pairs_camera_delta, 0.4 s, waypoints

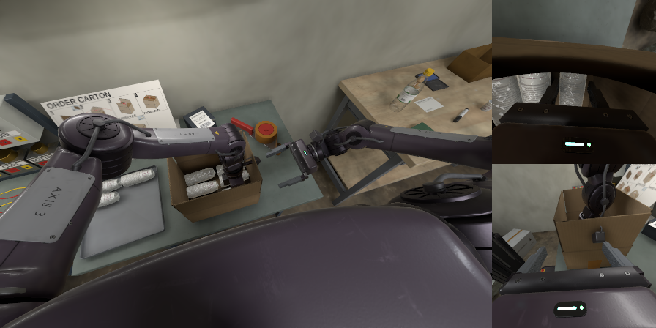R 99 17 595, -90 40 16, -29 -83 48, 110. L -34 112 717, 7 68 73, 27 69 -67, 54. Base. Head -17 60. Camera 715, 0 -49 -87

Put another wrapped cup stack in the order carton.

R: position x=+0 y=+0 z=+0 rotation rx=+0.0 ry=+0.0 rz=+0.0 | L: position x=-1 y=+0 z=-2 | base forward=+0 left=+0 turn_left=+0.0 | head pan=-0.7 tilt=-0.3
